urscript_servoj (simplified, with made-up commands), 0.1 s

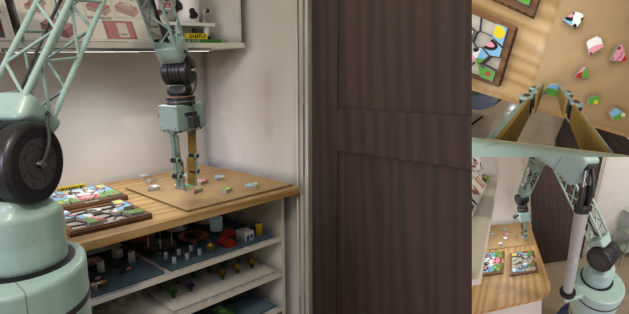R joints -31 34 112 -1 32 111, 637 366 79, 2 1 -100, 98 19 2, 40. Torso joints 7. Base. Camera -185 -883 425, 62 76 -18, 77 -64 -3
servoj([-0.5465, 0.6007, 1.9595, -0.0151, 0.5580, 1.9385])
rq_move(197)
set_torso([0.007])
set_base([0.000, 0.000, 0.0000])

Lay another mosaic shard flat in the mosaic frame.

servoj([-0.5954, 0.5579, 2.0580, 0.0104, 0.5226, 2.0444])
rq_move(211)
